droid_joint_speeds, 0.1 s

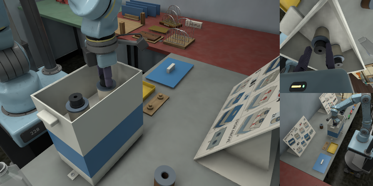R joints 4 11 21 118 -21 60 116, 436 99 234, 0 0 -100, 93 -38 0, 41. Torso joints 456. Camera 756 -162 516, -50 60 -63, 78 63 -2

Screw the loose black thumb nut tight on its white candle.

[0.34, 0.07, 0.39, -0.05, -0.14, 0.03, -0.10, 0.43, 0.001]
